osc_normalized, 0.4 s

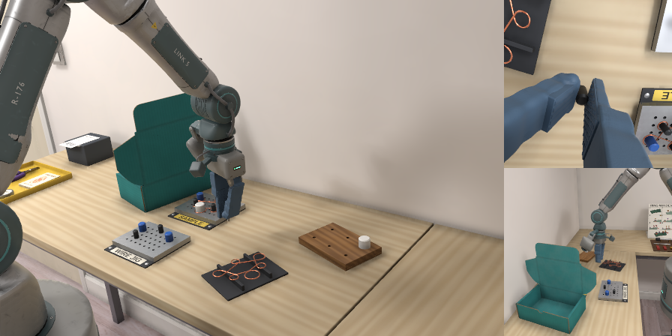R 527 35 886, 1 6 -100, 12 99 7, 10. Base. Camera -92 -776 1372, 61 70 -36, 73 -68 -9

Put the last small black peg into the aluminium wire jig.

[-0.385, 0.425, 0.000, 0.000, 0.000, 0.000, 0.99, 0.000, 0.000, 0.000]
